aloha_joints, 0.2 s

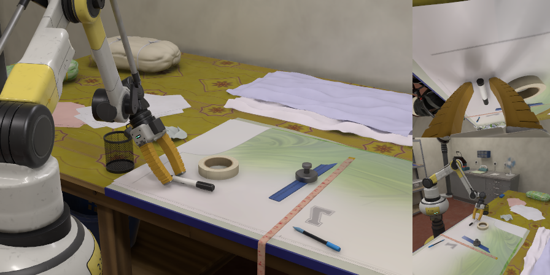R joints -67 60 151 -33 100 -75, 368 451 15, 43 -36 -83, 65 76 0, 40. Torso joints 128. Camera 213 -1217 813, 13 92 -38, 99 -15 -2
[-1.178, 1.046, 2.640, -0.574, 1.740, -1.311, 0.36, 0.128]

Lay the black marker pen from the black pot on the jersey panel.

[-1.178, 1.045, 2.640, -0.573, 1.740, -1.311, 0.38, 0.128]
